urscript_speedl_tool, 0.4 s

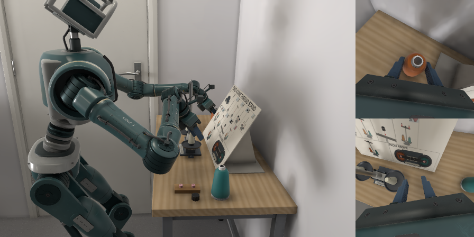R 82 451 1097, 48 83 29, 51 0 -86, 34. L 211 517 1549, 60 77 22, 34 0 -94, 53. Base. Camera 594, 0 33 94, 100 -1 0

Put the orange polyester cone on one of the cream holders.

speedl(in_tool([0.000, 0.000, 0.000, 0.00, 0.00, 0.00]), a=5) # right
rq_move(175) # right
speedl(in_tool([0.026, -0.005, -0.051, -0.01, 0.00, 0.02]), a=5) # left
rq_move(140) # left
set_base([0.000, 0.000, 0.000])
